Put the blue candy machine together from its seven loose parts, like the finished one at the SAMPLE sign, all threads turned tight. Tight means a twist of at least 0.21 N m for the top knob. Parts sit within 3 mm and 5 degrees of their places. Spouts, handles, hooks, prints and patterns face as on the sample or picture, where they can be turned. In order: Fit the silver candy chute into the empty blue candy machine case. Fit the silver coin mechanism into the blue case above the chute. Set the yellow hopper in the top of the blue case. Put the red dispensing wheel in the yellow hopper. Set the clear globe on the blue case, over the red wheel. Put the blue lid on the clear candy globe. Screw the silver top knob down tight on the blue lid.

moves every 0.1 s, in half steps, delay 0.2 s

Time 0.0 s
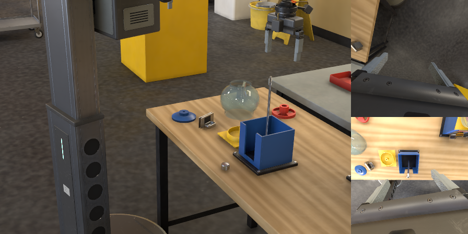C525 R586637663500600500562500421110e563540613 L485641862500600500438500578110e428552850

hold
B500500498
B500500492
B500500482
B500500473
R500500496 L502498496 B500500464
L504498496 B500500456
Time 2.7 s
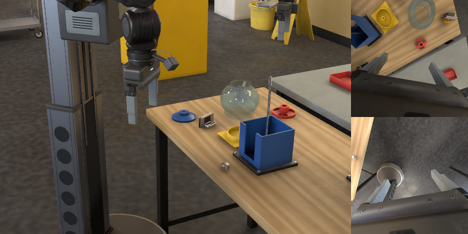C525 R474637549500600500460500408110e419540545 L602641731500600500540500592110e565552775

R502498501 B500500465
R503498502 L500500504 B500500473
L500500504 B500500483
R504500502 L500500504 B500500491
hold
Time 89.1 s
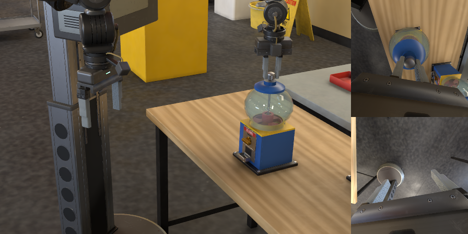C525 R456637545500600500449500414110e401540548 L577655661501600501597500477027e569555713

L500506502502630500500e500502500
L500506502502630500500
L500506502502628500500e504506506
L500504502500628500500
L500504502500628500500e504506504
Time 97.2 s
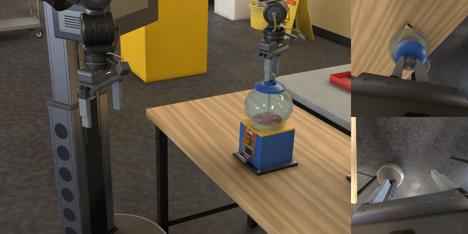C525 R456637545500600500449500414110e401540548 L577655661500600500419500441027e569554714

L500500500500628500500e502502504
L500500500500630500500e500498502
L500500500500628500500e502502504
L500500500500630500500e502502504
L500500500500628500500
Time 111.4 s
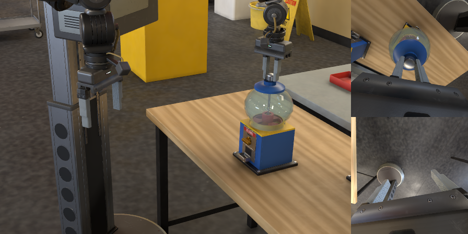C525 R456637545500600500449500414110e401540548 L577656661500600500451500587027e569554714

L500498500500622500500
L500498500500582500500
L500498500500538500500
hold
hold
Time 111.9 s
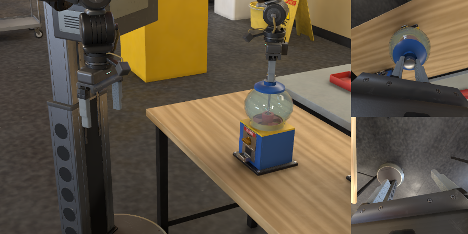C525 R456637545500600500449500414110e401540548 L577656661500600500517500599027e567550711

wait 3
L500496500
hold
hold
L500496500498500500513
hold
L500498502500500500500
hold
L500502502500474500500
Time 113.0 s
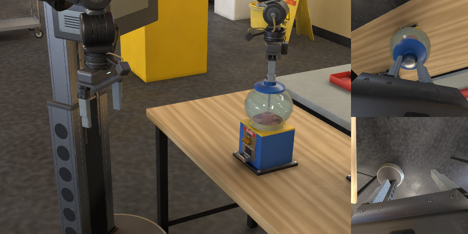C525 R456637545500600500449500414110e401540548 L577655661500600499517501599040e567550712

L498500500500430500500
L498500500500390500500
L500500500500372500500
L500502502500370500500
L500500502500368500500
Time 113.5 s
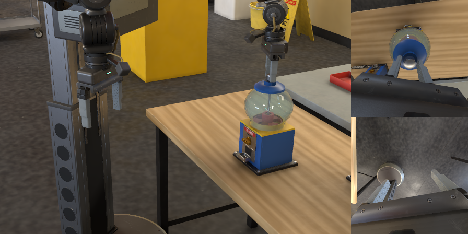C525 R456637545500600500449500414110e401540548 L577655661500600500469500595040e569554714

L500500502500370500500
L502500500500370500500
L500500500500370500500e507522509
L500500500500370500500
L500500500500370500500
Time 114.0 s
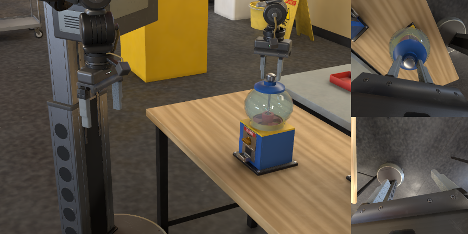C525 R456637545500600500449500414110e401540548 L577656661500600500402500518040e571561716

L500500502500370500500e504514504
L500500502500368500500e502508502
L500498500500368500500e500496502
L498500500500370500500e500500500
L500500500500370500500e498498496
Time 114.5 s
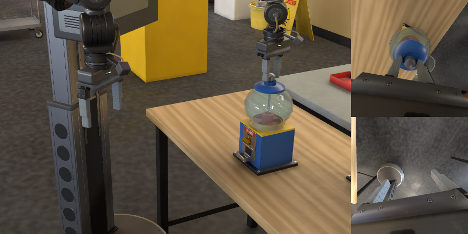C525 R456637545500600500449500414110e401540548 L577656661500600500445500416040e572564717

L500500500500370500500e500500500
L500500500500368500500e498498496
L500498500500368500500e500500500
L500500500500368500500e498498496
L500500500500370500500e500502500
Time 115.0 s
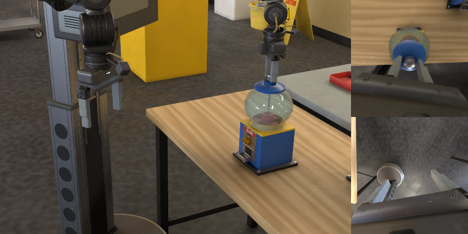C525 R456637545500600500449500414110e401540548 L577656661500600500537500407040e572563717

L500500500500370500500e498498496
L500498500500396500492e500494502
L500500502500440500500
hold
L500500502500496500492
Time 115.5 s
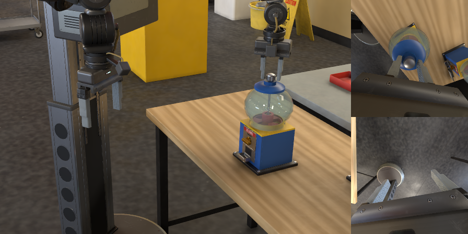C525 R456637545500600500449500414110e401540548 L577656661500600500598500479036e572563717

hold
L500500500500500500492
hold
hold
L500500500500526500500
L500500500500572500500
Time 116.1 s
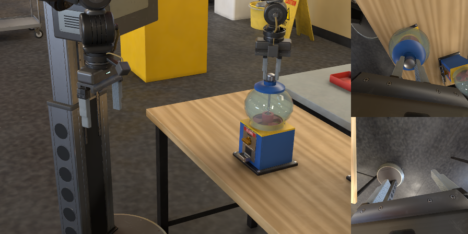C525 R456637545500600500449500414110e401540548 L577656661500600500598500482027e572563717

L500500500500612500500
L498500500500628500500e491470489
L498500500500632500500
L498500500500632500500
L498500500500632500500
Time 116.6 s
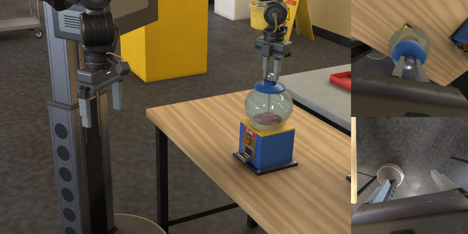C525 R456637545500600500449500414110e401540548 L578656661500600500546500411027e571558715

L498500500500630500500e494484496
L498498502500632500500e498494498
L498498502500632500500
L498498502500632500500e500500500
L498498502500630500500
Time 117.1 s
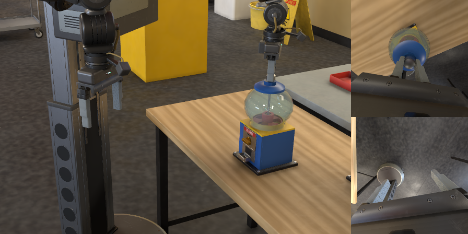C525 R456637545500600500449500414110e401540548 L578656661500600500452500412027e569555714

L498498502500632500500e502504502
L498498502500632500500
L500498502500632500500e502504502
L500498502500632500500e502504502
L500498502500632500500e502504502
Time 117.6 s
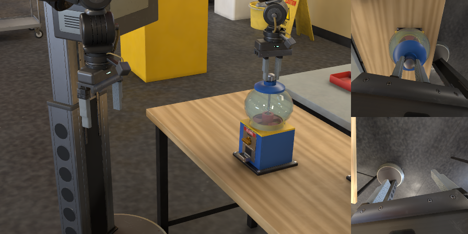C525 R456637545500600500449500414110e401540548 L577656661500600500400500500027e569554714

L500498502500632500500e502500504
L500498502500634500500
L500500500500634500492
L498500500500610500500
L498500500500562500500
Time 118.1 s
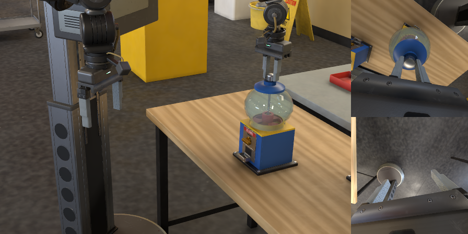C525 R456637545500600500449500414110e401540548 L578656661500600500452500587028e569553713

L498500502500522500500
L500500502500506500492
hold
hold
hold
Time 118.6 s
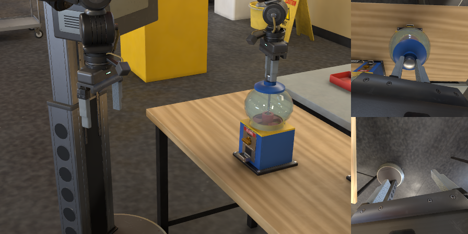C525 R456637545500600500449500414110e401540548 L577656661500600500477500597029e568552713

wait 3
L500500500500540500500
L500500500500572500500
L500498500500566500500
hold
hold
